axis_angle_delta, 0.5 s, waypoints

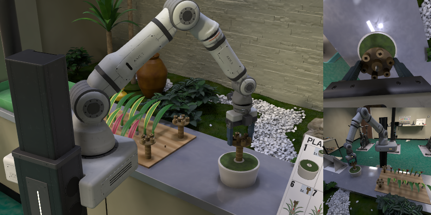R 488 -360 176, -1 0 -100, 82 -57 -1, 82. Base. Camera -988 -831 999, 80 44 -41, 47 -88 -2

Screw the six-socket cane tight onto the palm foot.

position: 0.0 0.0 0.0; rotation: 0.00 0.00 -1.00 23.9; gripper: 7.3
base: 0.0 0.0 0.0
